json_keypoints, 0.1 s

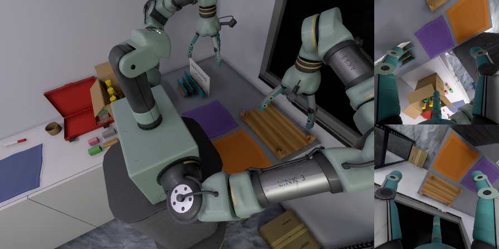R 444 -89 396, 0 0 -100, 0 100 0, 142, tips 0 -82 147, 71 41 147, -71 41 147. L 357 281 436, 0 0 -100, 1 -100 0, 142, tips 0 80 147, 69 -40 147, -69 -40 147. Base. Camera 24 -355 851, 18 62 -77, 91 -41 -12
{"right": {"points": [444.4, -89.0, 516.1, 443.8, -170.1, 396.1, 444.2, -8.0, 396.0], "thumb": [0.0, -81.8, 146.7], "index": [70.7, 40.8, 146.7], "middle": [-70.7, 40.8, 146.7]}, "left": {"points": [357.2, 280.9, 556.4, 357.5, 199.7, 436.5, 356.6, 361.8, 436.3], "thumb": [0.0, 80.2, 146.8], "index": [69.5, -40.1, 146.8], "middle": [-69.5, -40.1, 146.9]}, "base": [0.0, 0.0, 0.000]}

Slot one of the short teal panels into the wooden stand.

{"right": {"points": [443.9, -89.5, 516.2, 443.5, -170.5, 396.1, 443.9, -8.4, 396.2]}, "left": {"points": [353.8, 310.9, 526.1, 363.8, 240.2, 406.2, 343.2, 381.2, 406.0], "thumb": [0.0, 70.0, 146.6], "index": [59.5, -34.1, 146.9], "middle": [-59.5, -34.1, 146.9]}, "base": [0.1, 0.0, 0.000]}
